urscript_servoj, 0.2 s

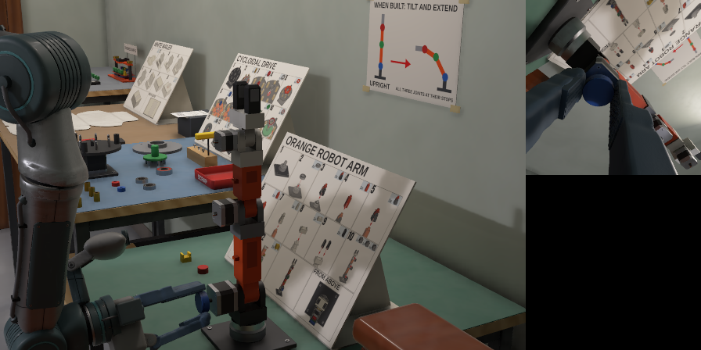R joints 45 94 98 131 102 -130, 534 -250 99, 100 4 7, -8 51 86, 32. Torso joints 300. Base. Camera 192 -1162 567, 43 86 -27, 89 -45 0
servoj([0.7936, 1.6398, 1.7085, 2.2831, 1.7773, -2.2647])
rq_move(164)
set_torso([0.300])
set_base([0.000, 0.000, 0.0000])

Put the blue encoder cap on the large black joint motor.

servoj([0.7833, 1.6349, 1.7065, 2.2963, 1.7659, -2.2523])
rq_move(191)
set_base([0.000, 0.000, 0.0001])
